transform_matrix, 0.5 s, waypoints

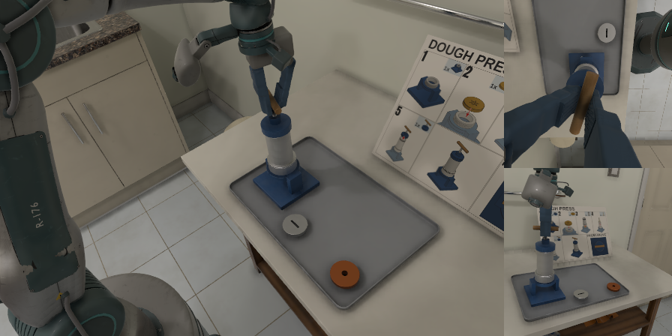R 415 329 246, 1 -1 -100, -99 -12 -1, 11. Camera 354 -275 676, -1 72 -70, 97 -16 -18
matrix: 0.115 -0.993 0.012 0.415 -0.993 -0.115 -0.011 0.329 0.012 -0.011 -1.000 0.246; gripper: 0.011

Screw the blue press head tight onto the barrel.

matrix: -0.801 -0.598 -0.004 0.419 -0.598 0.801 -0.022 0.335 0.016 -0.015 -1.000 0.243; gripper: 0.000
